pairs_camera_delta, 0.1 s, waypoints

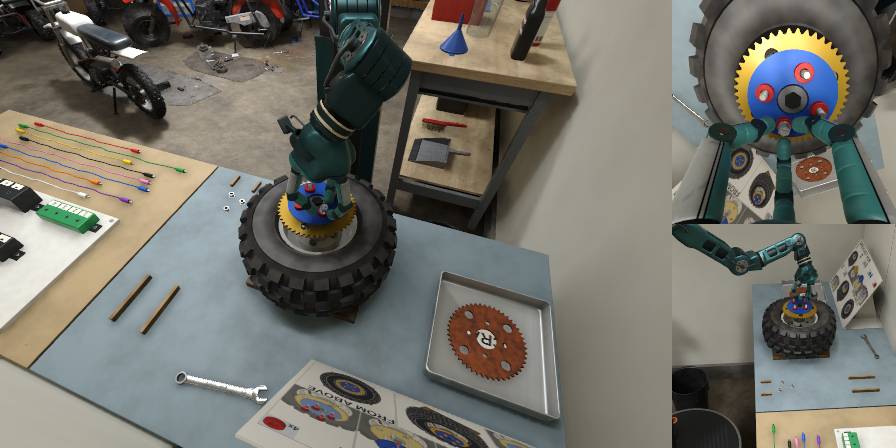R -20 -32 542, -1 63 77, 97 -17 15, 23, tips 0 -21 152, 17 10 152, -16 9 152. Base. Camera 615, 1 -64 -77

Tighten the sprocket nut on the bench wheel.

position x=-1 y=+0 z=+1 rotation rx=+0.0 ry=-24.3 rz=-29.3 grip=+1 thumb thumb_x=+0 thumb_y=+0 thumb_z=+0 index index_x=+1 index_y=+1 index_z=+0 middle middle_x=-1 middle_y=+1 middle_z=+0 | base forward=-1 left=+0 turn_left=+0.0
